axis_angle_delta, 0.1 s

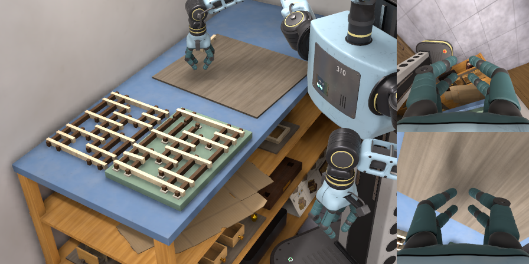R 241 -604 868, -5 -9 -99, -88 48 0, 19, tips 18 -18 131, 19 18 131, -19 18 131, -19 -18 131. L 342 330 945, 1 -1 -100, 100 5 1, 20, tips 19 18 131, 19 -18 131, -19 -18 131, -19 18 131. Base. Camera 956 1053 1911, -31 -74 -60, -90 42 -6

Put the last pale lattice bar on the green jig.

right position: -4.2 -6.7 0.0; rotation: -0.13 0.05 -0.99 8.1; gripper: 1.9; index: 0.0 0.0 0.0; middle: 0.0 0.0 0.0; ring: 0.0 0.0 0.0
left position: 0.0 0.0 0.0; thumb: 0.0 -0.1 0.0; index: 0.0 0.0 0.0; middle: 0.0 0.1 0.0; ring: 0.0 0.0 0.0
base: 0.0 0.0 0.0
